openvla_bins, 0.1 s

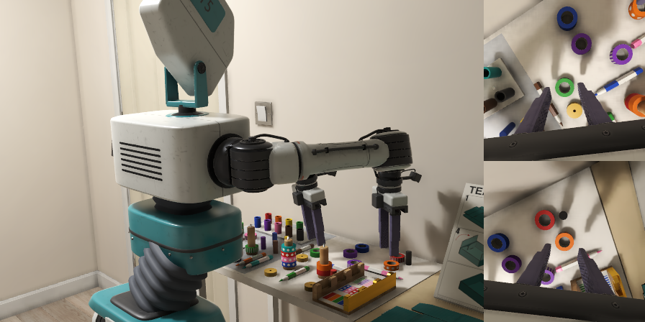R 413 243 1513, 5 98 20, 18 19 -97, 52. L 225 234 1634, 19 95 25, 34 17 -92, 52. Base. Camera 618, -4 -98 -20

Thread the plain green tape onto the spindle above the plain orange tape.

129 129 129 128 127 129 104 128 128 128 128 128 128 103 128 128 128
